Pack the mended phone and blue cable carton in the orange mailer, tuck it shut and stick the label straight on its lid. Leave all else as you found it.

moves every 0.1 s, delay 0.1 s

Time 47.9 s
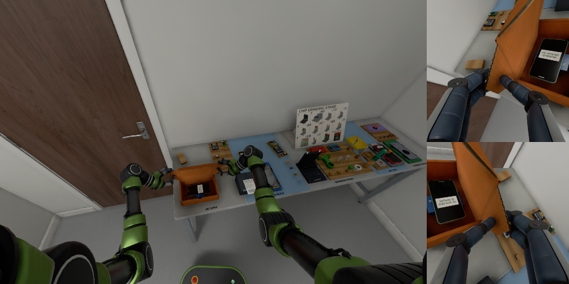C548 R510698382435561545521457588003t500489646i512510647m488508648e554648286 L442698369545561565551542425003t500510646i512490647m488491648e438658264

Rt500504498i500498499m500495498 Lt500493497i500505498m500507497
Rt500510497i500497498m500492498 Lt500489495i500507496m500510496
Rt500513494i500494496m500489496 Lt500488494i500508496m500510496
Rt500512495i500493496 Li500508496m500510496
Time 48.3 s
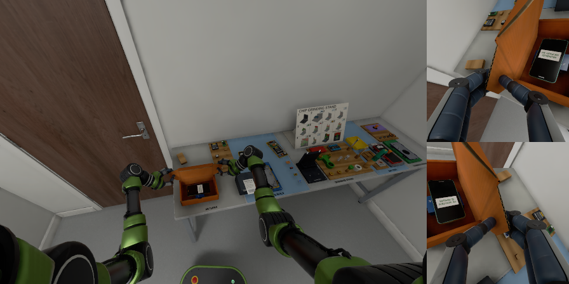C548 R510698382435561545520458588001t500490645i512508647m488507647e553648286 L443698369545561565551542425000t500509645i512491647m488492647e438658264

Lt500489495
R500499498i500492497 L500499498500499500500
R500499497498504500500 L501499497498495500500i500509496
R500499494495509500500 L502499495496491499500
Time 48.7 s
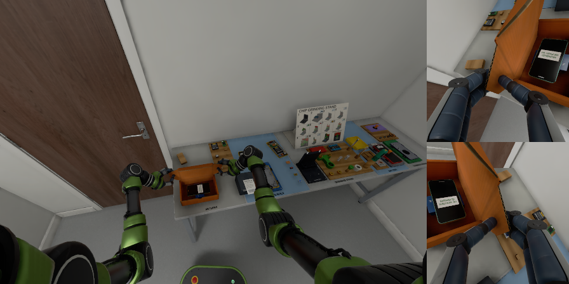C548 R509699382435561545521458588000t500490645i512508646m488507647e553648286 L443698369544561565552542425000t500509645i512491647m488492647e438658264

R500498491492514500500 L504498492494486497500
R500498489491518501500 L505498491492482496500
R499498489490520502500 L506498490491480494500
R497499489489520503500 L507499491491480493500i500507497m500511495
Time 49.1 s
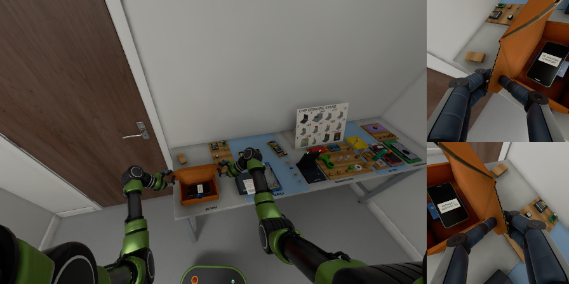C548 R510698379444566550539467586000t500491645i512506646m488507648e553652280 L444698366533566567568533434000t500509645i512493646m488492647e440659258

R496499489489520503500t500510496i500495498m500488495 L508499491491480493500
R495499489490520504500 L509499492492480492500
R494499490490520505500 L510499492493480491500
R493499490491520507500 L510499493494480490500
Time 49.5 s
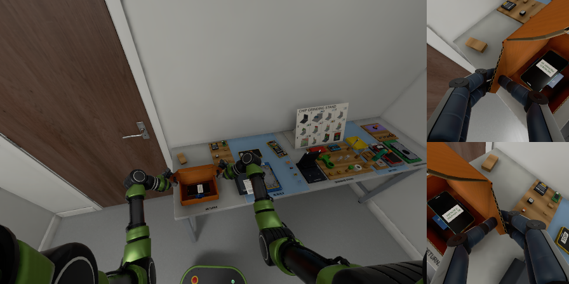C548 R509698376453571553558479579000t500492645i512506646m488508648e553654275 L445698364524570567583521448000t500508645i512493646m488491647e442660254

R493499491491520508500 L511499494495480490500
R492499491492520508500 L511499495496480489500
R492499492492521509500 L511499496497479489500
R491499492493521510500 L512500496498480488500
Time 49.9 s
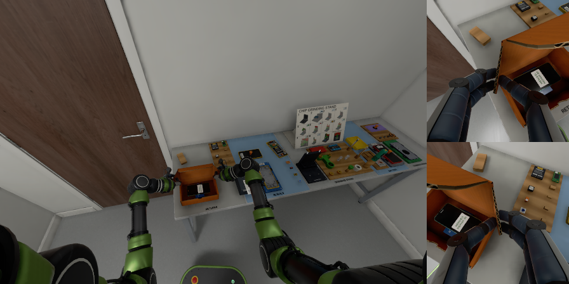C548 R507698373461573556576492564000t500492645i512507646m488507647e552656268 L448698362516572567595508469000t500508645i512493646m488492647e444660247

R491500492495520511500 L512500497499480488500
R491500493497520511500 L512500497501480488500
R491501493499520512500 L512500497503480488500
R491501492502519512500 L512501496506481489500
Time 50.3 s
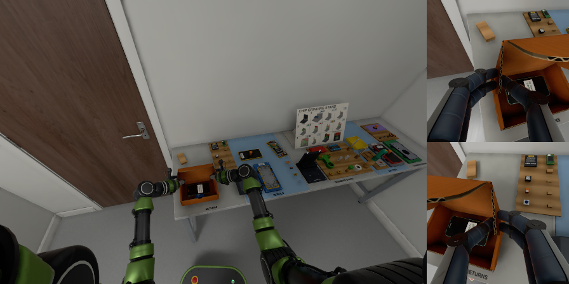C548 R504699371466572560590506543000t500491645i512507646m488507647e552658261 L452699362509572569600494493000t500508645i512493646m488493646e446660240

R493504490507515512500 L511504493511485492500
R495506487513510510500 L509507489516490496500
R499510485518506508500 L507510486520495499500
R501512484521502507500 L505513484522498502500
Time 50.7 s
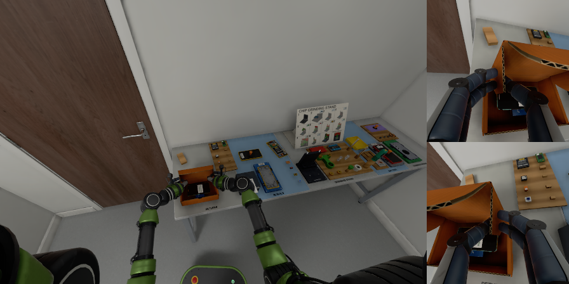C547 R501700368468559574595516528000t500491645i512507646m488506647e554660248 L455700359502559581598484509000t500509645i512492646m488493646e447659227

R503514484523500506500 L504515484523500504500
R503516485524500505500 L503516485523500505500
R503517486524500504500 L503517486523500505500
R502517487524500504500 L503518487524500505500
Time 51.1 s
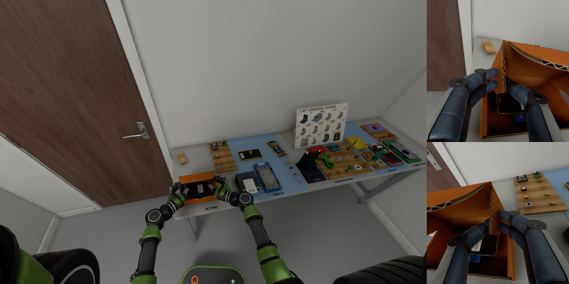C547 R502704364466539586594514531000t500491645i512507646m488506647e555661242 L456704356500538592599486506000t500509645i512492646m488493646e448658222

R502518488524500504500 L503519488524500505500
R502518490523500504500 L502519490523500505500
R502515493519500504500 L502516492519500504500
R501511495515500503500 L501512494514500503500
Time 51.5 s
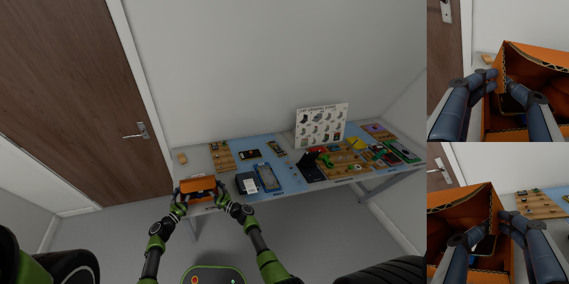C547 R503710361465513593593510534000t500491645i512507646m488506647e555661242 L457710352498512599599490503000t500509645i512492646m488493646e447658223

R501506497 L501507497509500502500
L501503498
hold
hold
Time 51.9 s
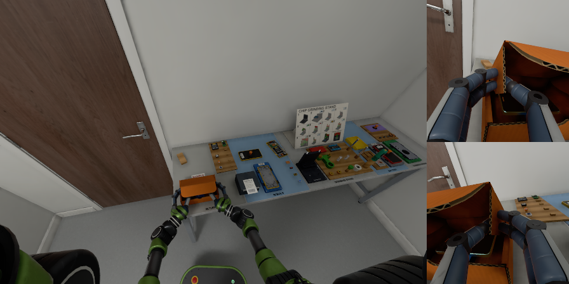C547 R503712360465503594593508535000t500491645i512507646m488506647e554660246 L457712351498502600600491502000t500509645i512493646m488493646e447659227

Rm500491496 L501500499500501501500
R500499498t500505498i500497499m500495498
Rt500499500i500501500m500500501
R500499497t500498500i500502500m500501500
R500499496501500500500t500497500i500503500m500503500
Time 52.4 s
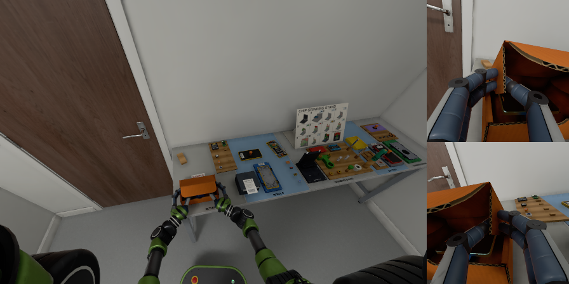C547 R503712360465503594593508535000t500490646i512507646m488507647e554660246 L457712351498502600600492502000t500509645i512493646m488493646e447659227

R502498489502499499500t500497500i500504500m500504499
R505496481505498497500t500492500i500509500m500510499
R510490467512496490500t500485500i500519500m500518498 Li500506498m500509497
R514484457520493482500i500516500m500520498
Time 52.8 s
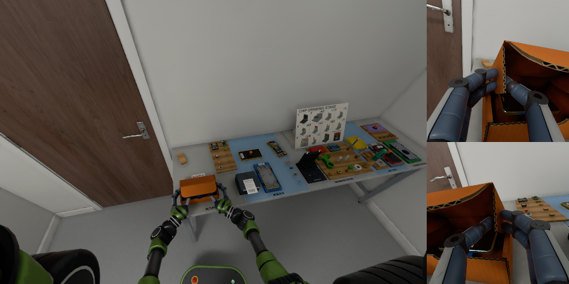C547 R504712357464501593593506536011t500485646i512513646m488514648e555661243 L457712351498502600600492502000t500509645i512493646m488493646e447659227

R516482449529488474500i500510500m500511499
R514482447536484468500i500503500m500503500
R508484451539479465500m500498501
R502484458539475464500
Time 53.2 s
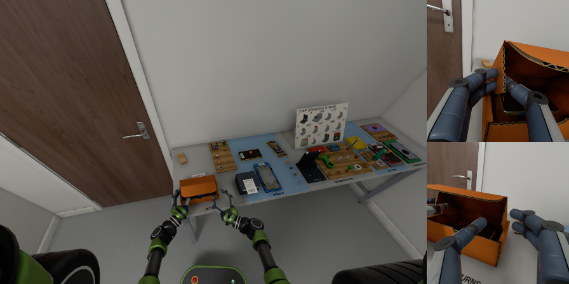C547 R509705338447483583581461544038t500473646i512527646m488529646e556660227 L457712351498502600600492502000t500509645i512492646m488493647e447659228

R496482470538472466500
R493478482537469467500m500499500
R490471498537466469500
R489465511537464470500
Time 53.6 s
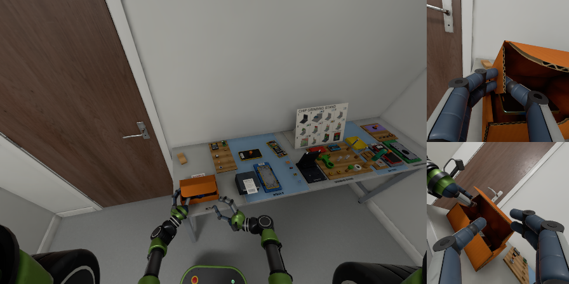C547 R507699328419480556547420538038t500472646i512527646m488528647e555659226 L457712351498502600600492502000t500509645i512492646m488493647e447659228

R488464520536464470500
R487465523535464470500
R487469523535465469500
R487473523535465469500
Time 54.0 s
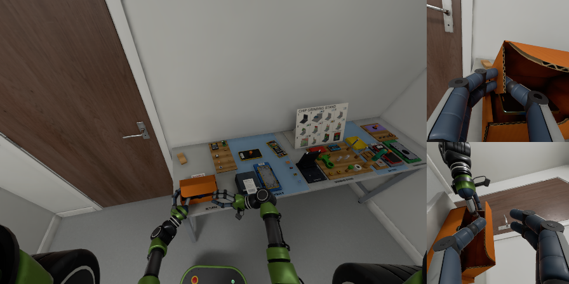C547 R502688331400500510501400508038t500472646i512527646m488527647e556661242 L457712351498502600600492502000t500509645i512492646m488493647e447659227

R485478523535465469500
R483482523535464470500
R481489522535464470500
R480496520535464470500
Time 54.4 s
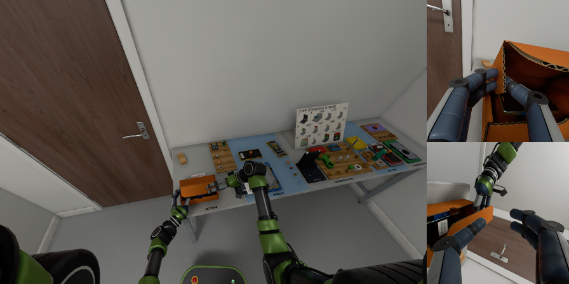C547 R497681339412540476472413460038t500472646i512527646m488527647e553658261 L457712351498502600600492502000t500509645i512492646m488493646e447659227

R479504517534464470500
R478511515534463470500
R478517513533462471500
R479521512532462471500
